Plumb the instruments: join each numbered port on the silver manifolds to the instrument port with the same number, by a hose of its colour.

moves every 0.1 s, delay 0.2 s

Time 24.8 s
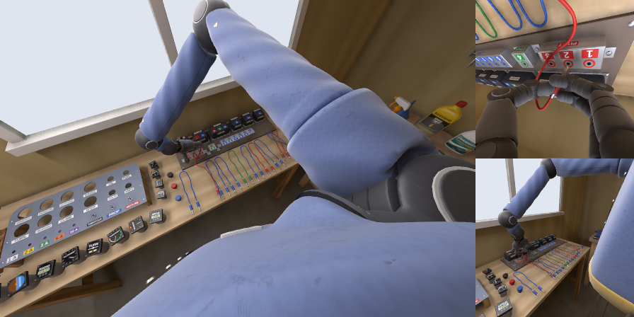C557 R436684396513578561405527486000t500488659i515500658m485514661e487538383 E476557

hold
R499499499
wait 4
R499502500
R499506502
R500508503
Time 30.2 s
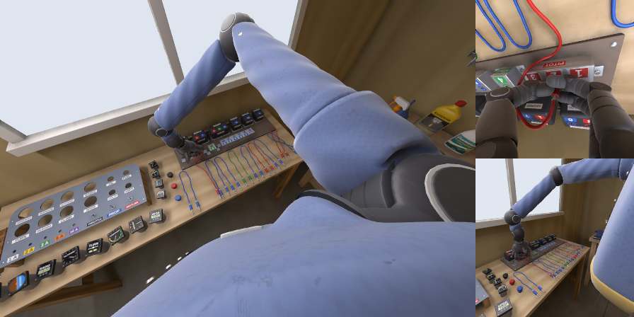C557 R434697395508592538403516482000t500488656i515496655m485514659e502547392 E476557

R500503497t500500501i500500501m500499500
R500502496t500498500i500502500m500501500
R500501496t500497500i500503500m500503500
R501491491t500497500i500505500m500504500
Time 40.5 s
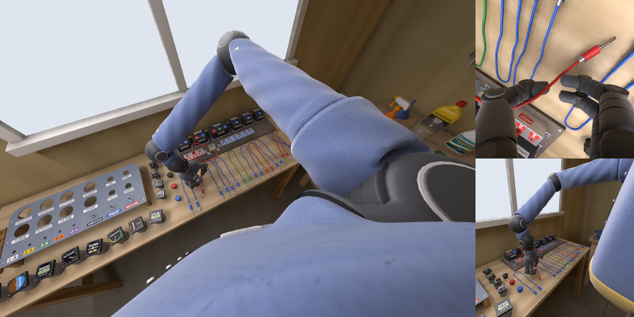C557 R450701355521594527443534426016t500480659i515518660m485518660e500557389 E476557

R507498505515500488500e439492463
R511493506513500490500e449484467
R515490506510500492500e463484474
R514490505507500495500e477487483
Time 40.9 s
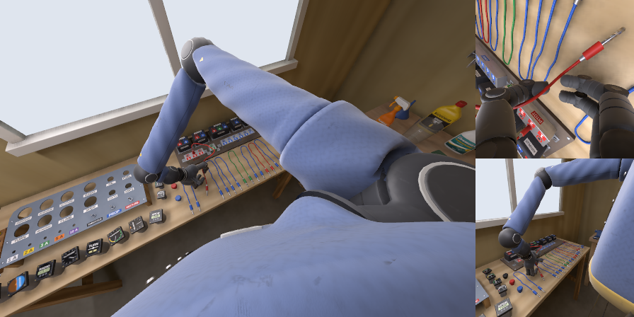C557 R453701359535581547451559436016t500480659i515518660m485518660e475557376 E476557

R509493503504500497500i500501501e486493489
R504495501502500498500e495498496
Re500500500
hold
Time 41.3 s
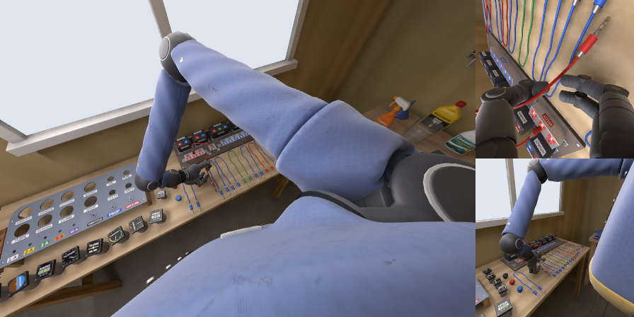C557 R458698361540574554455567441016t500480659i515519660m485518660e464551368 E476557

Ri500500499
hold
hold
R500499498
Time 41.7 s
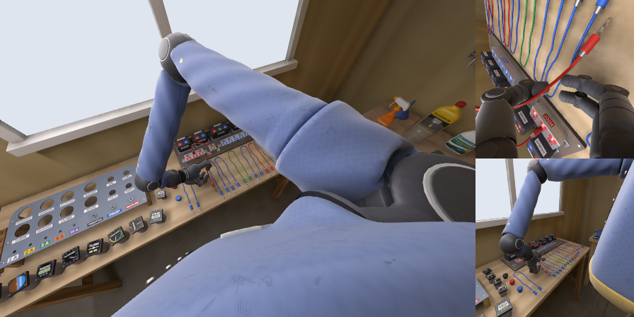C557 R458698361541574554455567441016t500480659i515519660m485518660e464551368 E476557

R501500498
hold
R500499499
hold
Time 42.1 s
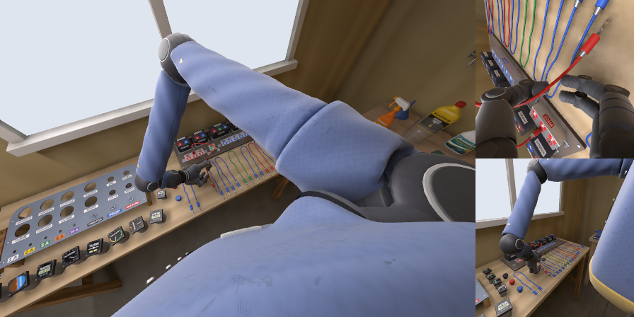C557 R459698361541574554455567441016t500480659i515519660m485518660e464551368 E476557

hold
hold
hold
hold
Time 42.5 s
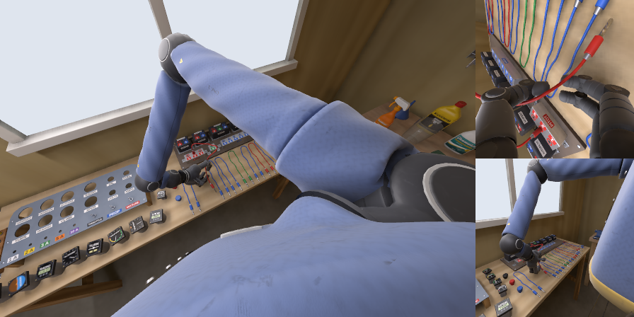C557 R459698361541574554455567441016t500480659i515519660m485518660e464551368 E476557

hold
hold
hold
hold
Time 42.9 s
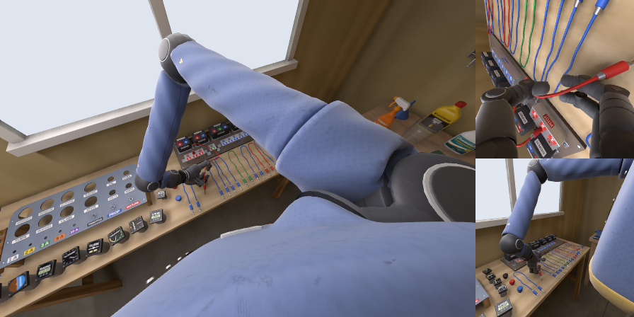C557 R459698361541574554455567441016t500480659i515519660m485518660e464551368 E476557

hold
hold
hold
hold
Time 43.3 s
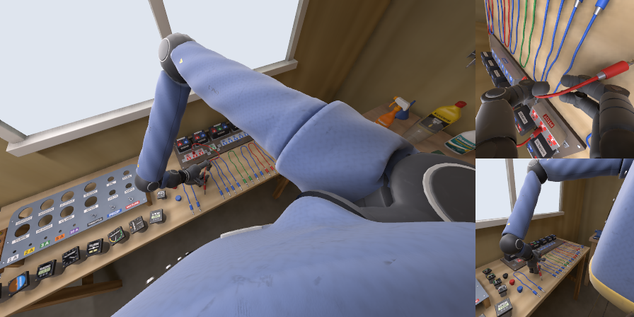C557 R459698361541574554455567441016t500480659i515519660m485518660e464551368 E476557

R499499498497502502500t500498500i500502500m500502500e503490503
R499499498494505505500t500489500i500510500m500511500
R499499498491509508500t500482503i500518505m500519505
R499500498488511510500t500485504e545487533
